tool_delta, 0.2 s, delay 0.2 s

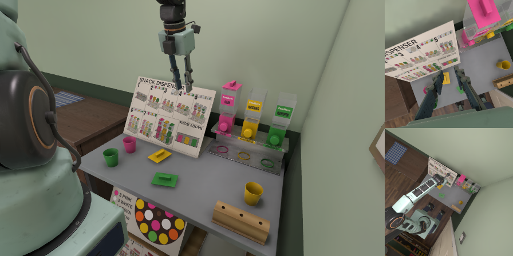R -23 190 676, 15 96 23, 84 0 -54, 34. Base. Camera 506, 2 48 88, 100 -5 0

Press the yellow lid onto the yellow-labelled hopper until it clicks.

R423443558498505505500
